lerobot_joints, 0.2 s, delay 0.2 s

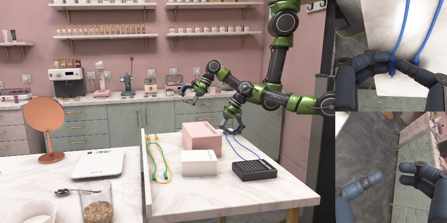R joints 39 0 127 18 -100 33, 488 -534 161, 64 -58 -50, -5 -68 73, 24, tips 0 -21 129, 12 20 131, -12 20 131. L joints -64 19 85 -23 -74 -140, 349 -274 0, -5 2 -100, 90 -43 -5, 6, tips 0 14 129, 12 -9 131, -12 -10 132. Torso joints 665. Base. Camera 1125 576 401, -43 -87 -24, -89 45 -3
{"right_j1.pos": 38.6, "right_j2.pos": 0.2, "right_j3.pos": 127.3, "right_j4.pos": 18.2, "right_j5.pos": -100.4, "right_j6.pos": 32.7, "right_grip.pos": 19, "right_thumb_x.pos": 0.0, "right_thumb_y.pos": -21.3, "right_thumb_z.pos": 129.0, "right_index_x.pos": 11.5, "right_index_y.pos": 19.8, "right_index_z.pos": 130.5, "right_middle_x.pos": -11.5, "right_middle_y.pos": 19.8, "right_middle_z.pos": 130.5, "left_j1.pos": -64.4, "left_j2.pos": 18.5, "left_j3.pos": 85.4, "left_j4.pos": -22.6, "left_j5.pos": -73.6, "left_j6.pos": -140.4, "left_grip.pos": 5, "left_thumb_x.pos": 0.0, "left_thumb_y.pos": 13.9, "left_thumb_z.pos": 128.7, "left_index_x.pos": 11.5, "left_index_y.pos": -9.2, "left_index_z.pos": 131.4, "left_middle_x.pos": -11.5, "left_middle_y.pos": -9.7, "left_middle_z.pos": 131.6, "t1.pos": 664.5, "forward.pos": 0.0, "left.pos": 0.0, "turn_left.pos": 0.0}

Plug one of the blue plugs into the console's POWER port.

{"right_j1.pos": 38.6, "right_j2.pos": 0.2, "right_j3.pos": 127.3, "right_j4.pos": 18.2, "right_j5.pos": -100.5, "right_j6.pos": 32.7, "right_grip.pos": 19, "right_thumb_x.pos": 0.0, "right_thumb_y.pos": -21.3, "right_thumb_z.pos": 128.9, "right_index_x.pos": 11.5, "right_index_y.pos": 20.6, "right_index_z.pos": 130.5, "right_middle_x.pos": -11.5, "right_middle_y.pos": 20.6, "right_middle_z.pos": 130.5, "left_j1.pos": -64.4, "left_j2.pos": 18.4, "left_j3.pos": 84.8, "left_j4.pos": -22.4, "left_j5.pos": -73.4, "left_j6.pos": -140.3, "left_grip.pos": 0, "left_thumb_x.pos": 0.0, "left_thumb_y.pos": 4.1, "left_thumb_z.pos": 122.9, "left_index_x.pos": 11.5, "left_index_y.pos": -0.1, "left_index_z.pos": 125.6, "left_middle_x.pos": -11.5, "left_middle_y.pos": -1.2, "left_middle_z.pos": 126.6, "t1.pos": 664.2, "forward.pos": -0.1, "left.pos": 0.0, "turn_left.pos": 0.0}
